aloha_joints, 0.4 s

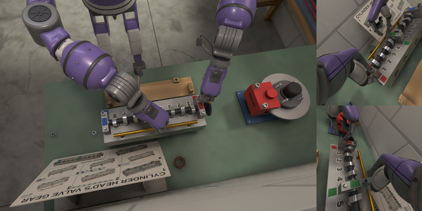R joints 111 2 -98 48 99 -47 -7, 635 105 159, 0 -1 -100, 63 78 0, 10, tips 12 28 124, 15 64 126, 6 43 74, -10 40 66. L joints 109 65 -93 94 86 -48 5, 563 291 160, 0 1 -100, -90 43 0, 9, tips 15 -31 124, 15 -66 126, 7 -44 74, -10 -40 66. Torso joints 471. Base. Camera 843 52 868, -35 9 -93, 19 98 3
[1.900, 1.129, -1.631, 1.636, 1.493, -0.834, 0.080, 0.09, 0.015, -0.031, 0.124, 0.015, -0.066, 0.126, 0.007, -0.044, 0.074, -0.010, -0.040, 0.066, 1.931, 0.030, -1.712, 0.846, 1.727, -0.822, -0.114, 0.11, 0.012, 0.028, 0.124, 0.015, 0.064, 0.126, 0.006, 0.043, 0.074, -0.010, 0.040, 0.066, 0.471, 0.000, 0.000, 0.000]

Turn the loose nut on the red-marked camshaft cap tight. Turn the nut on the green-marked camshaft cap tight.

[1.891, 1.055, -1.622, 1.603, 1.464, -0.843, 0.130, 0.09, 0.015, -0.030, 0.125, 0.015, -0.063, 0.125, 0.007, -0.043, 0.074, -0.010, -0.040, 0.065, 1.974, 0.131, -1.777, 1.080, 1.663, -0.768, 0.057, 0.09, 0.015, 0.030, 0.124, 0.015, 0.064, 0.125, 0.006, 0.043, 0.073, -0.010, 0.041, 0.065, 0.472, 0.000, 0.000, 0.000]
